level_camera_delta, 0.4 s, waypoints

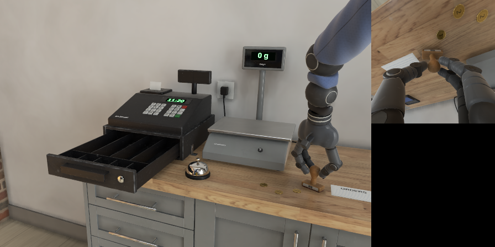R 399 378 873, 18 94 29, -65 -11 75, 24, tips 0 -24 176, 15 22 178, -15 22 178. Camera 446, 0 26 96, 100 -1 0

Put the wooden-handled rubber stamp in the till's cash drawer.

R500488500500500500485t500506498i500497499m500495498
